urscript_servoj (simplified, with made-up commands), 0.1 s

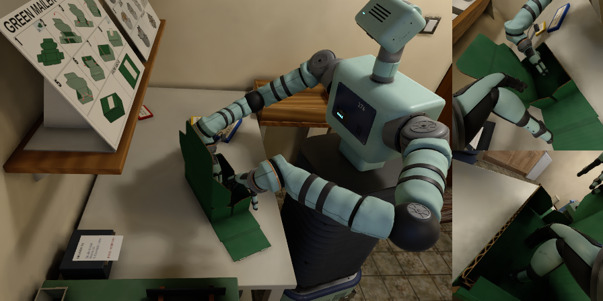R joints 49 31 -36 74 106 -89 -37, 512 -101 14, 0 0 -100, -7 100 0, 55, tips 13 5 104, 18 72 105, 3 72 105. L joints 79 63 -73 106 106 -53 6, 495 111 160, 0 0 -100, -41 91 0, 81, tips 13 11 103, 17 -89 104, 3 -91 105. Torso joints 238. Base. Camera 776 648 824, -29 -72 -64, -95 31 8
right: servoj([0.8503, 0.5328, -0.6234, 1.2999, 1.8513, -1.5612, -0.6384])
right: rq_move(82)
right: set_thumb([0.013, 0.005, 0.104])
right: set_index([0.018, 0.072, 0.105])
right: set_middle([0.003, 0.072, 0.105])
left: servoj([1.3704, 1.0951, -1.2681, 1.8483, 1.8476, -0.9290, 0.1046])
left: rq_move(0)
left: set_thumb([0.013, 0.011, 0.103])
left: set_index([0.017, -0.089, 0.104])
left: set_middle([0.003, -0.091, 0.105])
set_torso([0.238])
set_base([0.000, 0.000, 0.0000])

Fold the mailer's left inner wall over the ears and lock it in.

right: servoj([0.8427, 0.5209, -0.6247, 1.2737, 1.8415, -1.5526, -0.6629])
right: rq_move(95)
right: set_thumb([0.014, 0.011, 0.105])
right: set_middle([0.003, 0.074, 0.107])
left: servoj([1.3614, 1.0965, -1.2567, 1.8114, 1.8889, -0.9392, 0.0463])
left: set_thumb([0.014, 0.012, 0.103])
left: set_index([0.018, -0.090, 0.104])
set_base([0.000, 0.000, -0.0002])
